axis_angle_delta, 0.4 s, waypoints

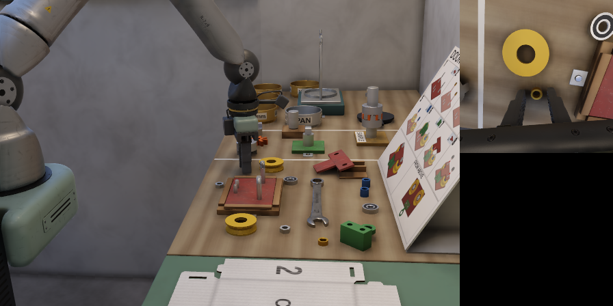R 388 -379 17, 0 0 -100, -97 -26 0, 31. Camera -811 -531 459, 94 14 -32, 14 -99 -4

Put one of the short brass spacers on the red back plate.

position: 0.0 -0.1 -0.4; rotation: -0.49 -0.66 -0.57 0.1
